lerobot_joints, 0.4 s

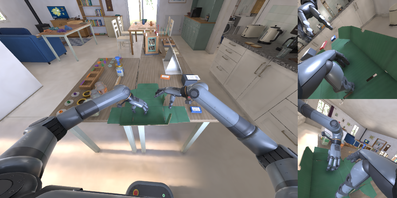R joints 32 48 -32 110 81 -51 -11, 569 -56 963, 1 39 -92, 54 77 33, 96, tips 16 -12 122, 29 104 124, 6 107 125, -18 106 121. L joints 43 46 -49 92 90 -63 -50, 564 103 838, 1 -1 -100, -5 100 -1, 58, tips 13 -10 123, 27 -84 125, 6 -86 124, -16 -86 121. Torso joints 664. Base. Head 4 45. Camera 126 4 1421, 70 5 -71, 7 -100 0
{"right_j1.pos": 31.5, "right_j2.pos": 47.9, "right_j3.pos": -32.0, "right_j4.pos": 109.9, "right_j5.pos": 81.0, "right_j6.pos": -50.7, "right_j7.pos": -10.9, "right_grip.pos": 100, "right_thumb_x.pos": 16.5, "right_thumb_y.pos": -12.1, "right_thumb_z.pos": 122.1, "right_index_x.pos": 28.8, "right_index_y.pos": 103.8, "right_index_z.pos": 124.3, "right_middle_x.pos": 5.6, "right_middle_y.pos": 106.6, "right_middle_z.pos": 125.2, "right_ring_x.pos": -17.9, "right_ring_y.pos": 106.4, "right_ring_z.pos": 121.4, "left_j1.pos": 42.8, "left_j2.pos": 46.4, "left_j3.pos": -49.0, "left_j4.pos": 91.6, "left_j5.pos": 89.6, "left_j6.pos": -62.5, "left_j7.pos": -49.8, "left_grip.pos": 61, "left_thumb_x.pos": 13.4, "left_thumb_y.pos": -9.9, "left_thumb_z.pos": 122.9, "left_index_x.pos": 26.9, "left_index_y.pos": -83.6, "left_index_z.pos": 124.7, "left_middle_x.pos": 5.6, "left_middle_y.pos": -86.0, "left_middle_z.pos": 124.3, "left_ring_x.pos": -16.1, "left_ring_y.pos": -86.1, "left_ring_z.pos": 120.8, "t1.pos": 663.8, "forward.pos": 0.0, "left.pos": 0.0, "turn_left.pos": 0.0, "pan.pos": 3.9, "tilt.pos": 45.4}

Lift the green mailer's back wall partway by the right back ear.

{"right_j1.pos": 42.9, "right_j2.pos": 42.4, "right_j3.pos": -34.9, "right_j4.pos": 92.5, "right_j5.pos": 91.7, "right_j6.pos": -62.0, "right_j7.pos": -32.7, "right_grip.pos": 90, "right_thumb_x.pos": 16.6, "right_thumb_y.pos": -2.1, "right_thumb_z.pos": 123.2, "right_index_x.pos": 27.6, "right_index_y.pos": 96.9, "right_index_z.pos": 124.7, "right_middle_x.pos": 5.6, "right_middle_y.pos": 98.4, "right_middle_z.pos": 124.7, "right_ring_x.pos": -17.5, "right_ring_y.pos": 97.7, "right_ring_z.pos": 121.4, "left_j1.pos": 41.5, "left_j2.pos": 45.4, "left_j3.pos": -49.3, "left_j4.pos": 89.4, "left_j5.pos": 90.4, "left_j6.pos": -61.6, "left_j7.pos": -52.0, "left_grip.pos": 64, "left_thumb_x.pos": 17.3, "left_thumb_y.pos": -8.1, "left_thumb_z.pos": 123.7, "left_index_x.pos": 27.0, "left_index_y.pos": -85.2, "left_index_z.pos": 125.2, "left_middle_x.pos": 5.6, "left_middle_y.pos": -86.2, "left_middle_z.pos": 124.3, "left_ring_x.pos": -15.8, "left_ring_y.pos": -85.8, "left_ring_z.pos": 120.8, "t1.pos": 662.6, "forward.pos": 0.0, "left.pos": 0.0, "turn_left.pos": 0.0, "pan.pos": 3.9, "tilt.pos": 45.5}
